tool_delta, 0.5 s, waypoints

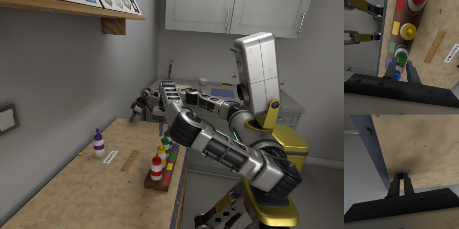R -231 573 1181, -46 89 -2, 4 0 -100, 12. L -4 442 786, 0 100 0, -99 0 15, 26. Base. Camera 1481, 2 40 91, 100 -6 0

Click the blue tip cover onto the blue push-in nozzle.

R513562433488508470489 L518500463500500383500
